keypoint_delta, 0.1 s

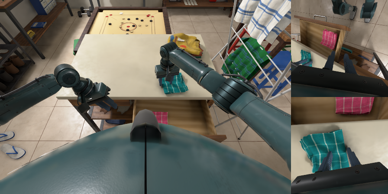R 110 553 482, 6 100 4, -98 6 -17, 46. L -145 484 288, 46 89 -1, -89 46 0, 28. Base. Head 0 55. Camera 1352, 0 82 57, 100 0 0

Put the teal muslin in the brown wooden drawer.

R500506500 L500500500 B500500500
